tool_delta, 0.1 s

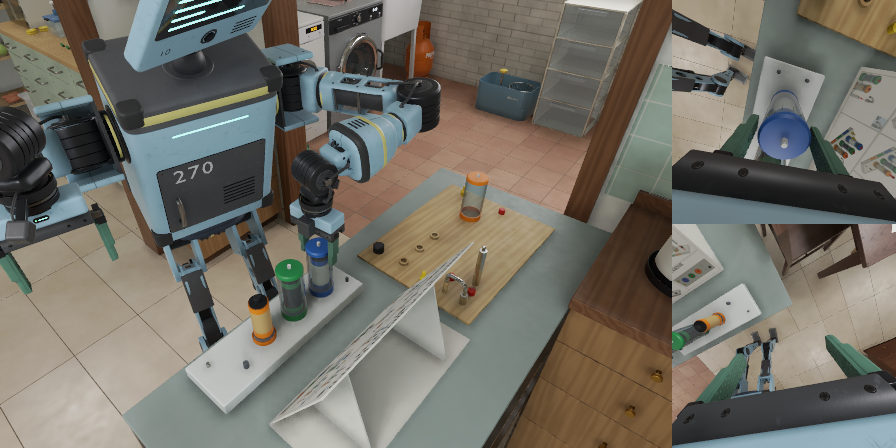R -409 466 486, 0 100 0, -83 0 -56, 110. L -53 677 741, -1 100 0, 79 1 -61, 68. Base. Camera 1650, -1 63 78, 100 2 0

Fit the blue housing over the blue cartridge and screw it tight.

R500500500 L500500500500501477500 B500500500
